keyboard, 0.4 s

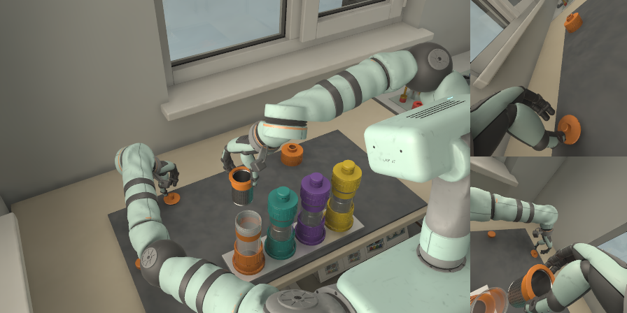R -6 610 658, -1 100 1, -76 -1 65, 51, tips 13 2 105, 18 65 105, 3 66 105. L -205 826 840, 0 100 0, -38 0 -92, 29, tips 13 -19 104, 18 -60 105, 4 -60 105. Base. Camera 886, -2 65 76, 100 3 0

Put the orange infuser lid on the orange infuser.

R> d16 f10 s35 x15 L> x1
